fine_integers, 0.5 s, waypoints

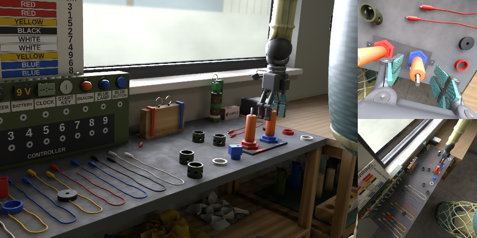R 511 -543 107, 0 0 -100, -21 -98 0, 76. Base. Camera 5 784 423, 54 -80 -24, -82 -57 5
51052,-54284,10656,-31243,3273,-50,7550,0,0,0

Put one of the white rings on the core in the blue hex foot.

50633,-54937,12547,-31256,3303,-151,7950,64,1,-1
